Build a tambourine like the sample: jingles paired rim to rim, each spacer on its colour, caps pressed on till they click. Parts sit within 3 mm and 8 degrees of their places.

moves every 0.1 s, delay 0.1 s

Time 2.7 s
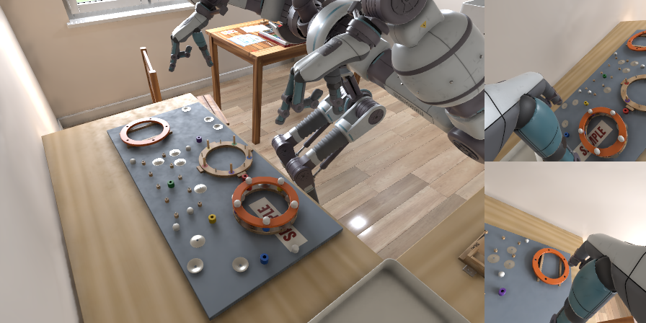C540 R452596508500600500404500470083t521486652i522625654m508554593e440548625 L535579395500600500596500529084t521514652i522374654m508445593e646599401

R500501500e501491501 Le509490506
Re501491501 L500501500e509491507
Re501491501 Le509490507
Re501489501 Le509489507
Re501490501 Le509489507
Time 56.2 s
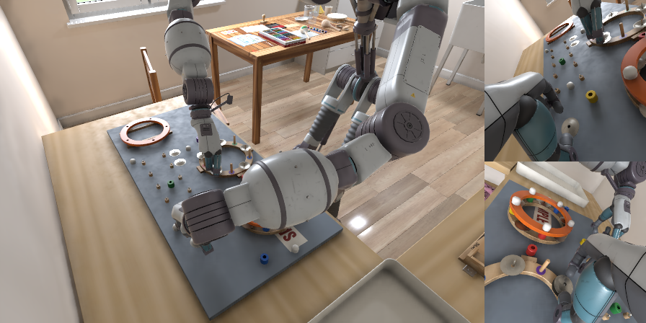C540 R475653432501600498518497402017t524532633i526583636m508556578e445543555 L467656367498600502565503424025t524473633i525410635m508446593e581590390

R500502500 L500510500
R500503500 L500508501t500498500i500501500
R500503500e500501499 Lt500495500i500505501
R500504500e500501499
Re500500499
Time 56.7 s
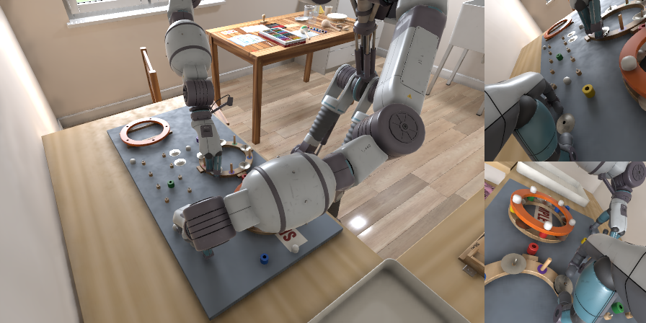C540 R475654432501600497518497402017t524532633i526584636m508556578e445544554 L467660367498600502565503424023t524472633i525412635m508446593e580592391

Li500505500
Lt500498500i500505500
L502504498
Lt500497500i500505500
Lt500501500i500501500
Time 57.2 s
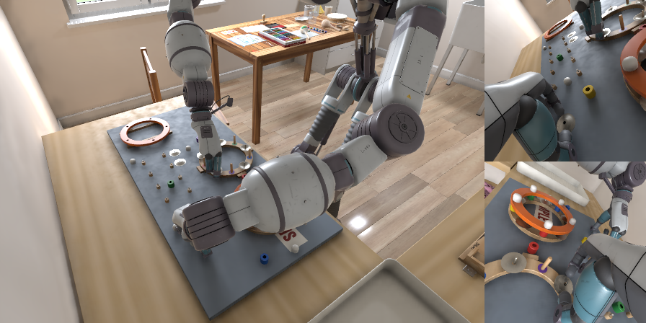C540 R475655432501600497518497402017t524532633i526584636m508556578e445544554 L467660367498600502565503424017t524468633i525415635m508446593e580592391

R500500499500501500500t500504499i500495498 Lt501499499i501503499m500500498
Rt500501499i500498499 L502503499t501497498i501506498m500501496
Rt500499500i500501500 L502501499
L502498499t500496499m500500496
R500498500500501501500t500498500i500501500 L501495499m500500496
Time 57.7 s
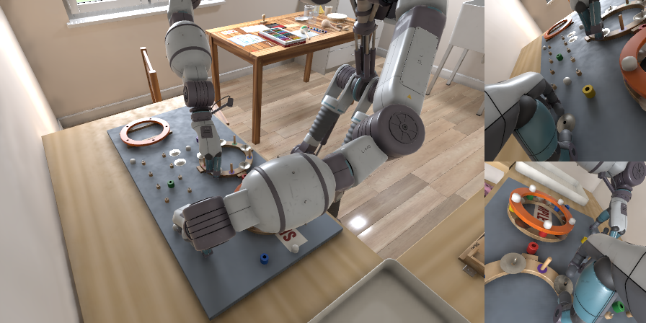C540 R475655432501600497517497402018t524532633i526584636m508556578e445544554 L467660367498600502565503424017t525468633i525416635m508447589e580592391

R500493500t500497500i500504500m500499505 L500492500t500495499i501506498m500500496
R498487501500501500500t500497500i499504500m500498509 L500489501t500497499i501505499m500500496
R492478506500503500500m500499510 L502485505500499500500t500498499i501503499m500500496
R484474512500505500500m500500508e496480520 L504480510500497500500m500499497
R472480521500506500500t500498500i500502500m500500505 L509479519500496500500i500503499m500499499
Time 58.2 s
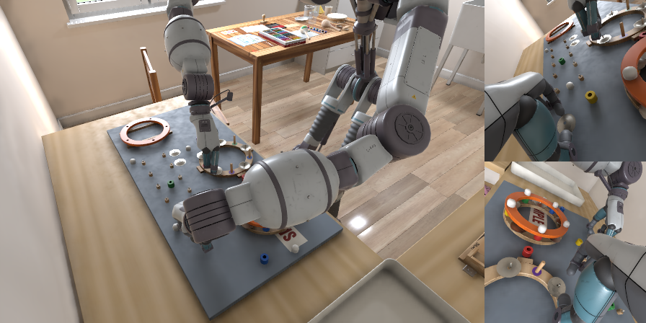C540 R473648433500600497514497401023t524528633i525588636m508554588e444542557 L467654368498600502566502425017t525468633i526416635m508446583e582591390

R462488528500506499500t500499500m500500504 L512479527501496500500m500499501e531503491
R456497533500507499500t500499500i500501499 L514484532501496500500i500504499
R454498532500507500500 L515488534501496500500t500497499m501500500
R456502533501507500500e501494531 L516493536501496500500i501505498m500500498
R456500532501507500500e501492528 L516494535501495500500t500496499m500499497
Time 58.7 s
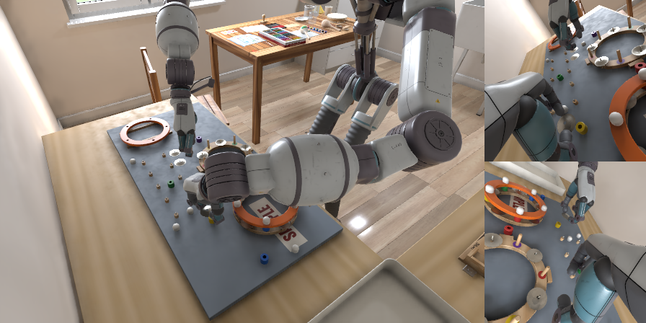C540 R453644448500600497502497400025t524527633i525590635m508554593e443536573 L474646382498600501571502430017t525468633i525416636m509445583e598594386

R458500530500506500500e502494526 L516495535501495501500i501506497m500499497
R463502527500506500500e502498523 L517499537501496500500t499495498
R474503518 L516498536501496500500i501506498
R486507511501503500500 L516500537501496500500m500500499
R494507504 L516500536501495500500
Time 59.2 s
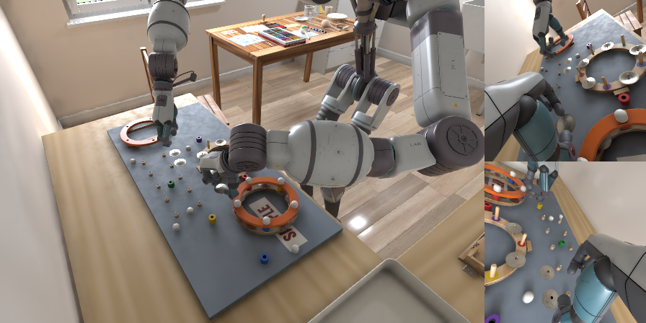C540 R435645461500600497493497400025t524527633i525590635m508554593e444534586 L482644401498600501577502436018t524469634i525416635m509444579e611597385

L516499536501495500500
R500500500500500501500 L517500536501496500500
L516501537500496500500
L516501537500496500500
L516502536501496500500
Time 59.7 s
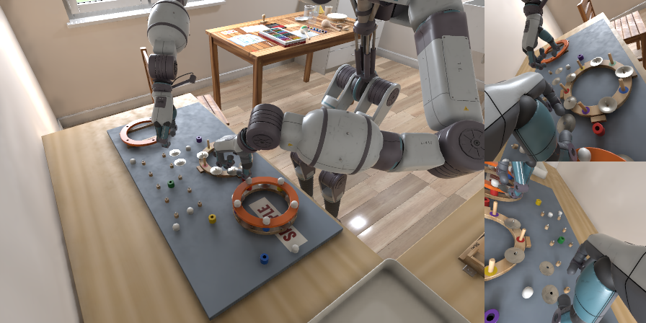C540 R434646461500600497492497400025t524527633i525590635m508554593e444534586 L490644420498600501582502443018t524469634i525416635m509444579e621600387

L516504535501496500500
L515507534501496500500
L512512528500496500500e510508506
L509515521500497500500
L505514511501498500500
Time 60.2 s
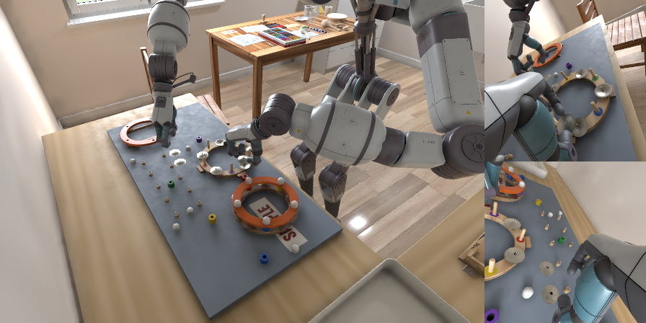C540 R434646461500600497492497400025t524527633i525590635m508554593e444535586 L497647436498600501586503449018t524469634i525416635m509444579e628604390

L502511504501499500500t500496498i501505498
L500506500t500498499i501504499
Li500503499m500501502
Lm500501503
Lm500501504
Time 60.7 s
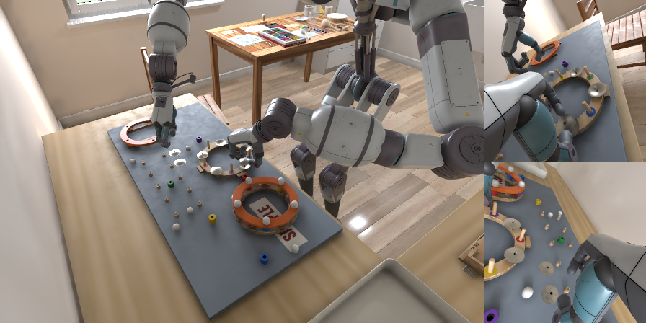C540 R434646461500600497492497400025t524527633i525590635m508554593e444534586 L498651438498600502587503451018t524468634i525416636m509445580e629606392

R500501500
R502507499 L500502499
R503515499 L499503499
R503524500 L499504499
R502529500e500514492 L500504500
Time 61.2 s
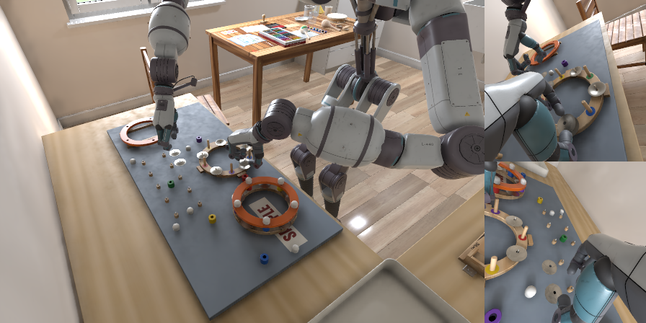C540 R435650461500600498492498400025t524527633i525590635m508554593e444536585 L498652438498600502587503450017t524468634i525416636m509445583e629606392

R501525500 L500505500
R501518500 L500504500
R499510500 L500503500
R500507501t500502500i500499500 L501503500
R500504500t500505500i500495500 L500503500
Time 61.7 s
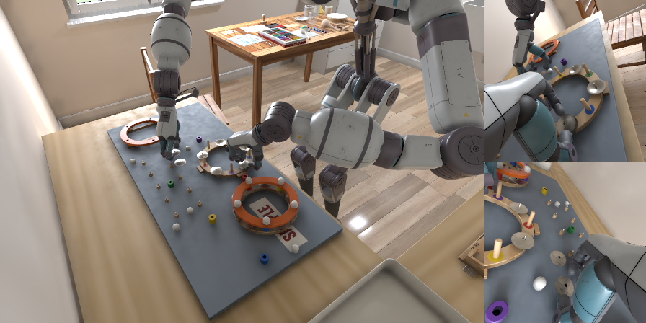C540 R435660461500600497492497400025t524527633i525590635m508554593e444542582 L498654438498600502587503451017t524468634i525416636m509445583e630607392

L500503500
hold
Ri500496501
Ri500496501
Rt500503500i500495500
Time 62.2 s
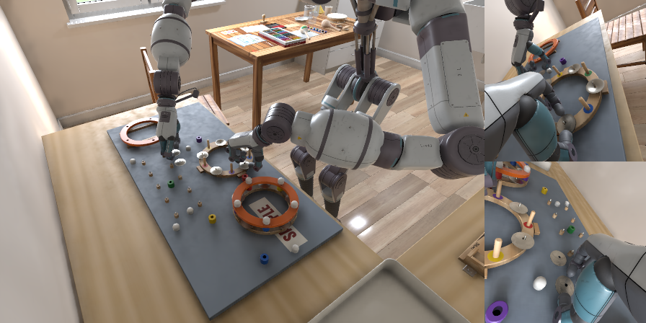C540 R435660461500600497492497400019t524530633i525585635m508554593e444542582 L498655438497600502587503451017t524468634i525416636m509445583e630607393

Rt500503500i501495500
Rt500500499i500499500
R500502502t500502499i500497499m500500498 Lt500499500m500500501
R500499502t501504498i501495498m500499496 Li500501500m500500501
R500495502i501494498 L500500500499499500500t500501500i500499500m500500499
